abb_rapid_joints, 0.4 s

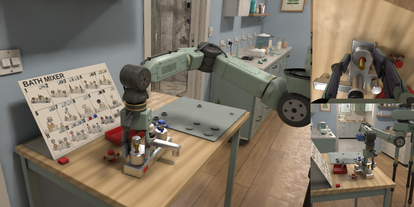R joints 25 108 -91 99 108 -86 158, 689 222 71, 0 0 -100, 100 8 0, 56. Torso joints 601. Base. Camera 366 866 495, 35 -87 -34, -93 -38 0
MoveAbsJ [25.0,108.4,-91.4,98.8,107.9,-85.8,158.2], vmax, fine, tool0;
g_MoveTo 56.2;
Set_torso [600.7];
Set_base [0.0,0.0,0.0];

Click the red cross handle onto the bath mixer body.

MoveAbsJ [24.8,111.9,-87.3,94.2,112.0,-90.7,152.0], vmax, fine, tool0;
g_MoveTo 76.1;
